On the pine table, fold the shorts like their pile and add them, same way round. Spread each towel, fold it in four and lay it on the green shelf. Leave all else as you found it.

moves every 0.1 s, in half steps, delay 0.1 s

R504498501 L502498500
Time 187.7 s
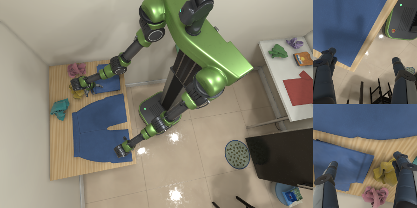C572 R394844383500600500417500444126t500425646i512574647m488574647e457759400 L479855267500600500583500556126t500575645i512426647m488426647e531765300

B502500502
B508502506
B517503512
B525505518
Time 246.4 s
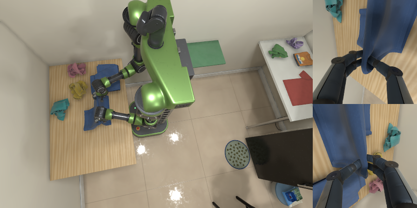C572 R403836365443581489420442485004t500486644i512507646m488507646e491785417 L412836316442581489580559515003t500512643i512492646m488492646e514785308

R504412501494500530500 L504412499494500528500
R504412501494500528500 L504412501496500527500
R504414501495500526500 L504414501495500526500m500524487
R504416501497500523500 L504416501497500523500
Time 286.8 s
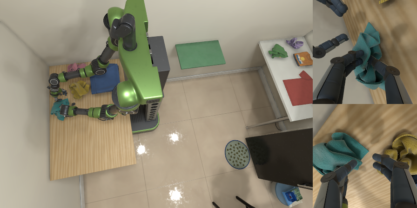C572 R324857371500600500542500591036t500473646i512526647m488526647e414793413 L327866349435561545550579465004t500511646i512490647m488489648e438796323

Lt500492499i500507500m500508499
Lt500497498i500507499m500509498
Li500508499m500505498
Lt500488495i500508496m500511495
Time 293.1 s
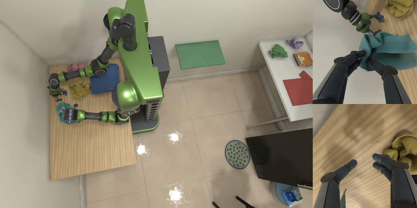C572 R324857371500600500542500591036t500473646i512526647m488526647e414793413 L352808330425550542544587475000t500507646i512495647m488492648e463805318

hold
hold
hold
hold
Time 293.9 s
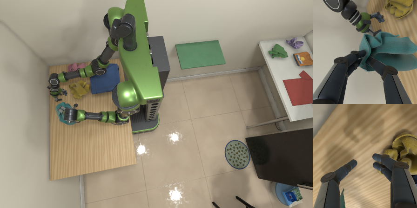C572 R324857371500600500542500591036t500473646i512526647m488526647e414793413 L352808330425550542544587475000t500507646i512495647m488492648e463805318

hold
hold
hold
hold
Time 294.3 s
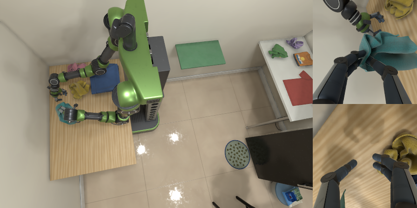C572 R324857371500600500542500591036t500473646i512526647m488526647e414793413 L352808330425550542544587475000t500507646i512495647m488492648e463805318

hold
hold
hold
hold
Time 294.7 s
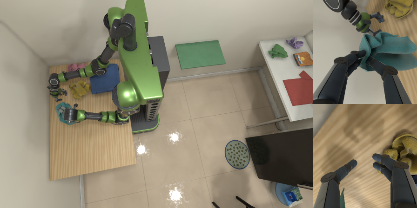C572 R324857371500600500542500591036t500473646i512526647m488526647e414793413 L352808330425550542544587475000t500507646i512495647m488492648e463805318

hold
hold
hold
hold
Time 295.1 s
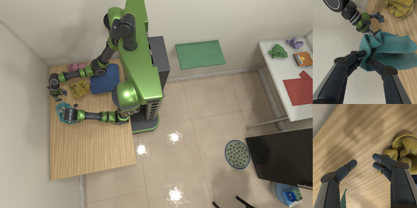C572 R324857371500600500542500591036t500473646i512526647m488526647e414793413 L352808330425550542544587475000t500507646i512495647m488492648e463805318

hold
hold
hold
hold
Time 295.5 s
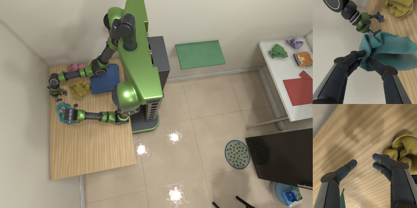C572 R324857371500600500542500591036t500473646i512526647m488526647e414793413 L352808330425550542544587475000t500507646i512495647m488492648e463805318

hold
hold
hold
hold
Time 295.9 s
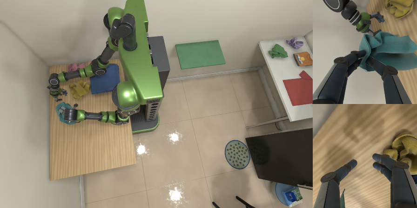C572 R324857371500600500542500591036t500473646i512526647m488526647e414793413 L352808330425550542544587475000t500507646i512495647m488492648e463805318

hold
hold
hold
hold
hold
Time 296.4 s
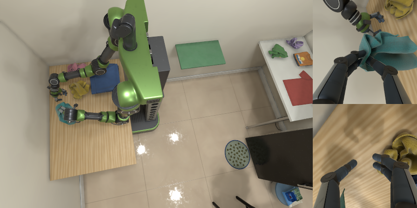C572 R324857371500600500542500591036t500473646i512526647m488526647e414793413 L352808330425550542544587475000t500507646i512495647m488492648e463805318

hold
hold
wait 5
R509490504498494509500t500503500i500498500m500498500
R516482507497488517500t500506498i500496499m500496499
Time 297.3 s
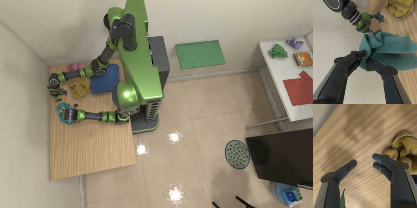C572 R324857371500600500542500591036t500473646i512526647m488526647e414793413 L352808330425550542544587475000t500507646i512495647m488492648e463805318

R524474509497482525500t500501500i500499500m500499500
R528470508496480529500
R530470508494478532500t500497501
R531470510494478532500
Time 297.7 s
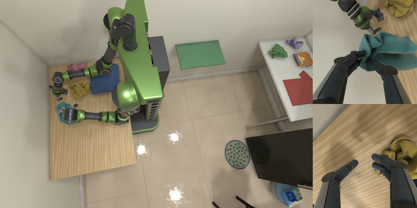C572 R327854372487599498533507594032t500475645i512524646m488524646e422797416 L352808330425550543544587475000t500507646i512495647m488492648e463805318

R531470510495476534500
R533470510495476536500
R535470509495474536500
R537470509495474538500
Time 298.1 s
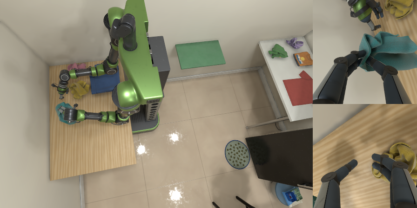C572 R331850373471596493521514597034t500474646i512524647m488524646e434802420 L352808330425550543544587475000t500507646i512495647m488492648e463805318

R537470509495472538500
R537472509495472538500
R537472509494472540500
R538474506494472540500
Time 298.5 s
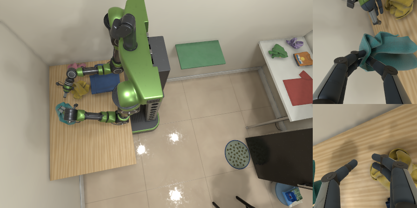C572 R337844375452586484500519598034t500474646i512524647m488524646e445806424 L352808330425550543543587475000t500507646i512495647m488492648e463805318

R539474502494472540500
R540476498494472540500
R543478491494472540500
R544478487494472540500
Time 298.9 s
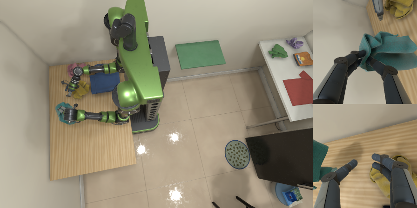C572 R342840375438573472481520596034t500474646i512524647m488524646e457807427 L352808330425550543544587475000t500507646i512495647m488492648e463805318

R545478481494472540500
R545480479494474538500
R544482475495474538500
R543482471495474538500
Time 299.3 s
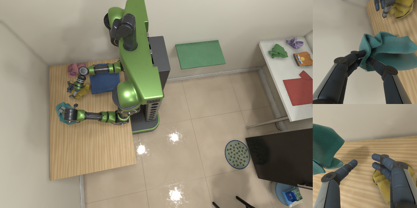C572 R349837371429557460462517591034t500474646i512524647m488524646e466807429 L352808330425550542544587475000t500507646i512495647m488492648e462805318

R543484469495474536500
R542484467495474536500
R542488467495476534500
R542488465494476532500
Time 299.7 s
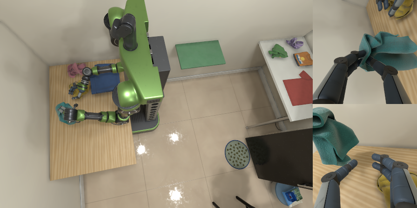C572 R355834366425542449447510584034t500474646i512524647m488524646e471807430 L352808330425550542544587475000t500507646i512495647m488492648e462805318

R540490465494478530500
R536490468495480527500
R526494478496486521500
hold
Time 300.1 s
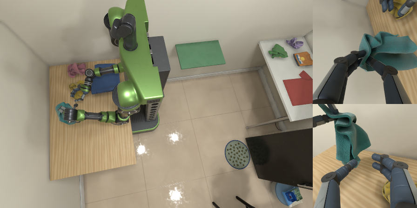C572 R361832360426528439437502577034t500474646i512524647m488524646e474806431 L352808330425550542544587475000t500507646i512495647m488492648e462805318

hold
R502498500
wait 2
R498504492
R495510485
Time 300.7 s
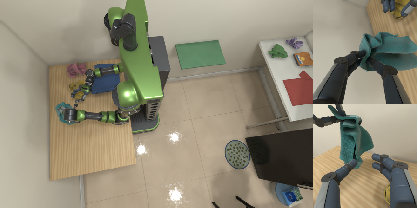C572 R362832359426525437435500576034t500474646i512524647m488524646e474806432 L352808330425550542544587475000t500507646i512495647m488492648e462805318

R491514475
R488516472
R486514470
R484512471
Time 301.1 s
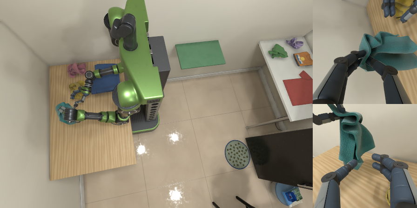C572 R361833356426525437435500576034t500474646i512524647m488524646e472807431 L352808330425550542544587475000t500507646i512495647m488492648e462805318

R479508470
R479508470
R476504470
R476502470
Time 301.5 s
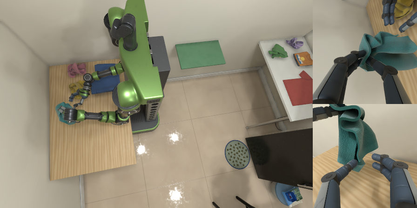C572 R357835351426525437435500576034t500474646i512524647m488524646e467807430 L352808330425550542544587475000t500507646i512495647m488492648e462805318

R472500475
R472498481
R471498486
R473498489
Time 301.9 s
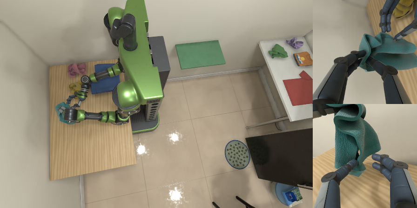C572 R353836347426525437435500576034t500474646i512524647m488524646e461807428 L352808330425550542544587475000t500507646i512495647m488492648e462805318

R480500494
hold
hold
hold
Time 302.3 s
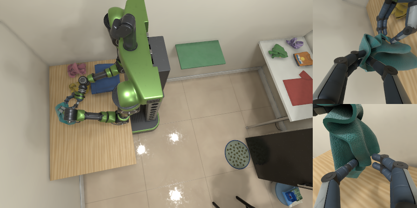C572 R349836346427525437435500576034t500474646i512524647m488524646e458807426 L352808330425550542544587475000t500507646i512495647m488492648e463805318

hold
hold
R502498500
hold
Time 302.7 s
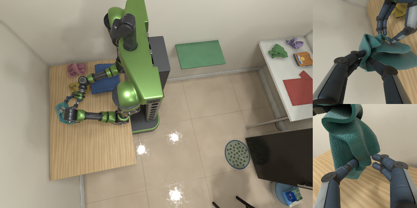C572 R349836346427525437435500576034t500474646i512524647m488524646e458807426 L352808330425550542544587475000t500507646i512495647m488492648e463805318

hold
hold
hold
hold
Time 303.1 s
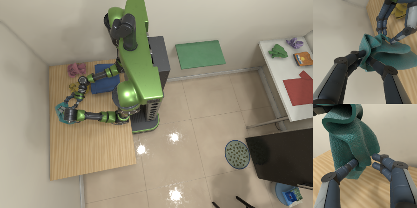C572 R349836346426525437435500576034t500474646i512524647m488524646e458807426 L352808330425550542544587475000t500507646i512495647m488492648e463805318

hold
hold
hold
hold
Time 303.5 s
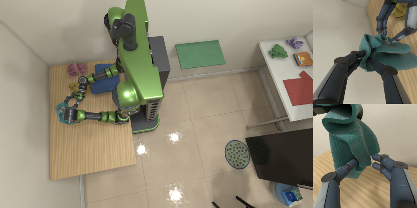C572 R349836346426525437435500576034t500474646i512524647m488524646e458807426 L352808330425550542544587475000t500507646i512495647m488492648e463805318

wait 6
R506498499500496500500
R509498494500492500500
R510498490500488500500
R507498486500488500500
R503500485500488500500
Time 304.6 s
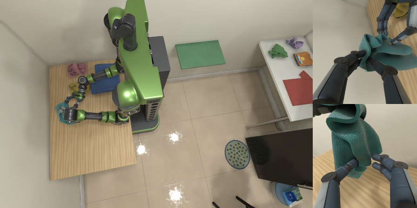C572 R350836345429525435432501574034t500474646i512524647m488524646e457807426 L352808330425550542544587475000t500507646i512495647m488492648e463805318

R499500484500488500500
R493500485500488500500
R489500488500490500500
R486500493500492500500
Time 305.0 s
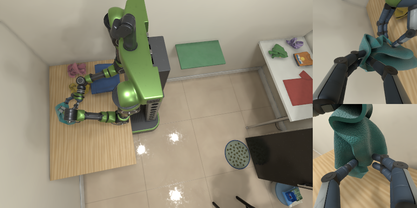C572 R350836342434525429427501569034t500474646i512524647m488524646e454807425 L352808330425550542544587475000t500507646i512495647m488492648e463805318

R485502495502492500500
R483498495
R485500497500494500500
R489498498500496500500
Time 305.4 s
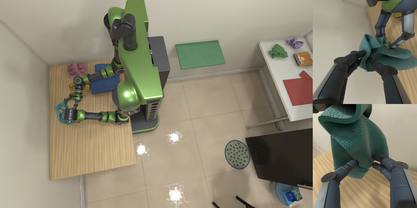C572 R347836341436525427425500566034t500474646i512524647m488524646e449806423 L352808330425550542544587475000t500507646i512495647m488492648e463805318

hold
hold
hold
hold
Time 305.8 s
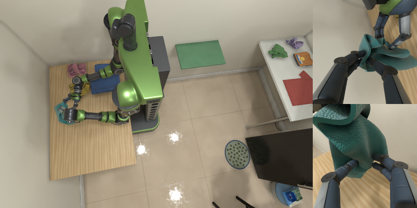C572 R346836341438525426424500564034t500474646i512524647m488524646e447806423 L352808330425550542544587475000t500507646i512495647m488492648e463805318

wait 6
Rt500505500i500495500m500495500
R502500500
Rt500505500i500495500
Rt500505500i500495500m500495500
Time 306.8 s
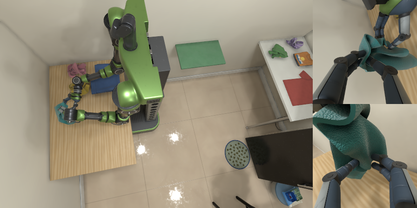C572 R346836341438525426424500564030t500476646i512522647m488523646e447806423 L352808330425550542544587475000t500507646i512495647m488492648e463805318

Rt500505500i500495500m500495500
R502498500t500505500i500495500
Rt500505500i500495500m500495500
Rt500505500i500495500m500495500
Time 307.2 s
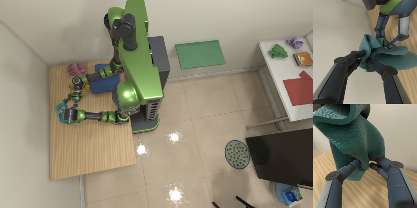C572 R346837340438525426424500564016t500483646i512516647m488516646e447806423 L352808330425550542544587475000t500507646i512495647m488492648e463805318

Rt500505500i500495500m500495500
Rt500505500i500495500m500495500
Rt500506500i500495500m500495500
Rt500506500i500494500m500495500
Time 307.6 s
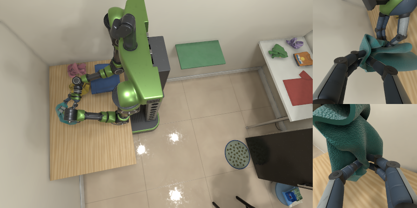C572 R346837340438525426424500564006t500488646i512511647m488512647e447806423 L352808330425550542544587475000t500507646i512495647m488492648e463805318

Rt500507499i500494499m500494499
Rt500502499i500492499m500493499
Ri500496498m500493499
Rm500492499
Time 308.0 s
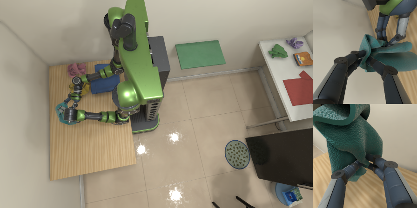C572 R346837340438525426424500564003t500489647i512509648m488509648e447806423 L352808330425550542544587475000t500507646i512495647m488492648e463805318

Rt500505498i500496498m500494499
Rt500518492i500487495m500489494
Rt500529484i500478489m500480488
Rt500535477i500472485m500475484
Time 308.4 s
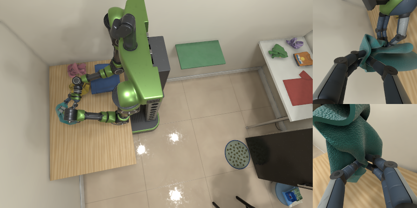C572 R346837340438525426424500564003t500487647i512508647m488506648e447806423 L352808330425550542544587475000t500507646i512495647m488492648e463805318

Rt500533478i500473485
R500498500t500532479
Rm500476486
hold
R500500498
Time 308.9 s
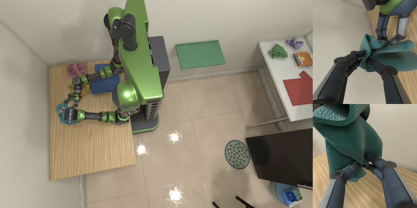C572 R346837340438525426424500564000t500491645i512506647m488505646e447806422 L352808330425550542544587475000t500507646i512495647m488492648e463805318

hold
hold
hold
R502498500
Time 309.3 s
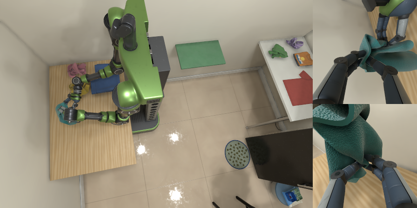C572 R345837340438525426424500565000t500491645i512506647m488505646e446806422 L352808330425550542544587475000t500507646i512495647m488492648e463805318

hold
R500498498
hold
R500500498
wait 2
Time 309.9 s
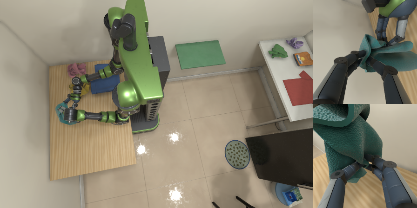C572 R345837340438525426424500564000t500491645i512506647m488505646e446806422 L352808330425550542544587475000t500507646i512495647m488492648e463805318

hold
hold
R505496513509496506500
R506494527517494513500
R506492540526492517500
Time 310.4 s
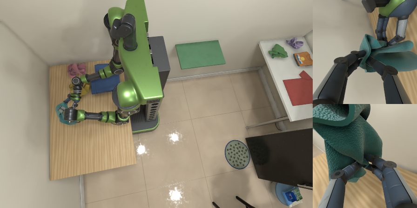C572 R345837340438526426423498564000t500491645i512506647m488505646e446806422 L352808330425550542544587475000t500507646i512495647m488492648e463805318

R505490546529490521500
R505488546533490522500
R503486546535488523500t500531480
R503484542538488525500
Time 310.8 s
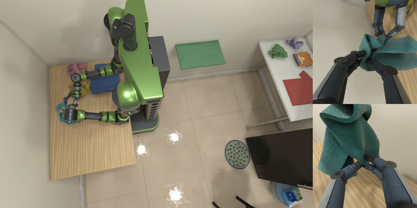C572 R346835347439531427421479558000t500491645i512506647m488505646e448806424 L352808330425550543544587475000t500507646i512495647m488492648e463805318

R500480541538488527500
R500476539538488527500
R500472539538488527500
R499468537540486526500
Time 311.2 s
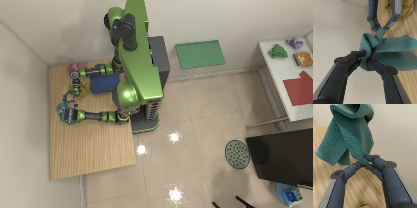C572 R346833354439537430422457546000t500491645i512506647m488505646e449806425 L352808330425550543544587475000t500507646i512495647m488492648e463805318

R499464535541486528500
R499462533543486528500
R500460529543488528500
R501458526541488528500
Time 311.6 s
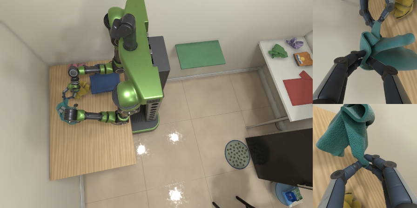C572 R345827360438543434427437528000t500492645i512506647m488505646e449806425 L352808330425550543544587475000t500507646i512495647m488492648e463805318

R501458522541488528500
R502458520540488526500
R501458516540488526500
R503458514538488527500
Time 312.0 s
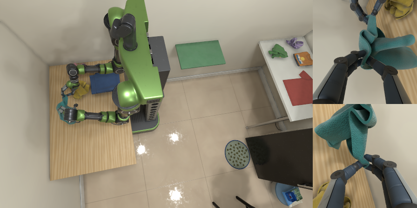C572 R345822363436547439436424510000t500492645i512506647m488504646e449806424 L352808330425550543544587475000t500507646i512495647m488492648e463805318

R503458514536488525500
R504458511535488523500
R504458509533488524500
R506460507533490522500
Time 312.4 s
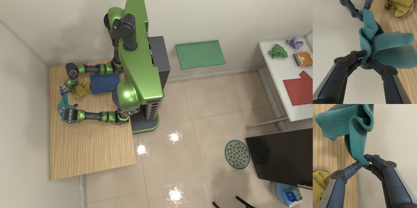C572 R345815365432550445448415487000t500492645i512506647m488504646e448806423 L352808330425550542544587475000t500507646i512495647m488492648e463805318

R505464505529490521500
R505472503519494514500
hold
hold
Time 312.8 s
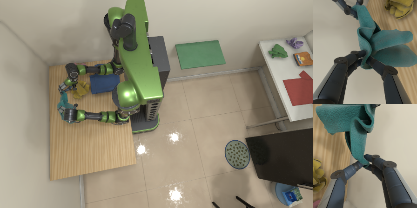C572 R345810366430550449458414473000t500492645i512506647m488504646e447806421 L352808330425550543544587475000t500507646i512495647m488492648e463805318

R502498500502500502500
R502498500
hold
hold
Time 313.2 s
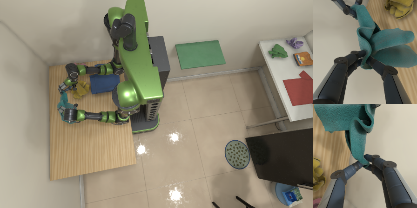C572 R345809366430550450459414471000t500492645i512506647m488504646e447806421 L352808330425550543544587475000t500507646i512495647m488492648e463805318

hold
hold
hold
hold
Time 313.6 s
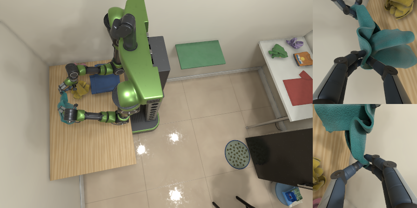C572 R345809366430550450459414471000t500492645i512506647m488504646e447806421 L352808330425550543544587475000t500507646i512495647m488492648e463805318

hold
hold
hold
hold
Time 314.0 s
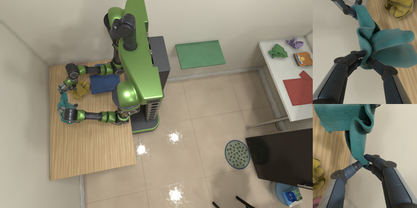C572 R345809366430550450459414471000t500492645i512506647m488504646e447806421 L352808330425550543544587475000t500507646i512495647m488492648e463805318

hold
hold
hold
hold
